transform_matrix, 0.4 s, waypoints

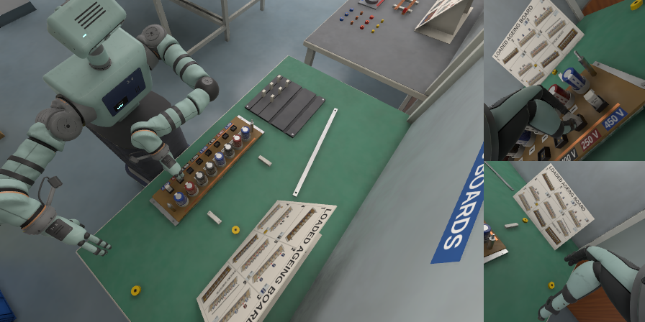R 501 -422 230, 0 0 -100, 100 0 0, 81, tips 13 -10 103, 18 89 104, 3 90 105. L 487 -141 58, 2 1 -100, -100 9 -1, 4, tips 12 -26 104, 13 -47 106, 6 -38 53. Base. Camera 892 -281 832, -28 37 -89, 84 55 -3
right matrix: -0.002 1.000 -0.004 0.501 1.000 0.002 0.002 -0.422 0.002 -0.004 -1.000 0.230; gripper: 0.081; thumb: 0.013 -0.010 0.103; index: 0.018 0.089 0.104; middle: 0.003 0.090 0.105
left matrix: -0.090 -0.996 0.015 0.487 -0.996 0.091 0.008 -0.141 -0.010 -0.014 -1.000 0.058; gripper: 0.004; thumb: 0.012 -0.026 0.104; index: 0.013 -0.047 0.106; middle: 0.006 -0.038 0.053
base: 0.000 0.000 0.000

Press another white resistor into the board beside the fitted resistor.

right matrix: 0.001 1.000 0.003 0.501 1.000 -0.001 0.006 -0.421 0.006 0.003 -1.000 0.230
left matrix: -0.091 -0.996 0.015 0.489 -0.996 0.091 0.009 -0.110 -0.011 -0.014 -1.000 0.091; gripper: 0.014; thumb: 0.012 -0.018 0.104; index: 0.012 -0.058 0.106; middle: 0.006 -0.038 0.055
base: -0.001 0.000 0.001
